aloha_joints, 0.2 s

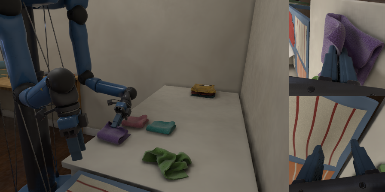R joints 22 14 102 4 -105 -49, 516 -373 942, 20 0 -98, -47 88 -9, 50. L joints -4 0 86 56 -84 -2, 430 7 851, 0 -83 -57, 2 56 -82, 7. Torso joints 736. Base. Camera 898 -823 1287, -34 90 -28, 93 36 2
[-0.070, -0.001, 1.500, 0.974, -1.471, -0.042, 0.08, 0.381, 0.237, 1.786, 0.077, -1.840, -0.849, 0.53, 0.736, 0.000, 0.000, 0.000]

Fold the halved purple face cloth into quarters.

[-0.070, -0.001, 1.501, 0.974, -1.471, -0.041, 0.28, 0.381, 0.237, 1.787, 0.077, -1.840, -0.849, 0.53, 0.736, 0.000, 0.000, 0.000]
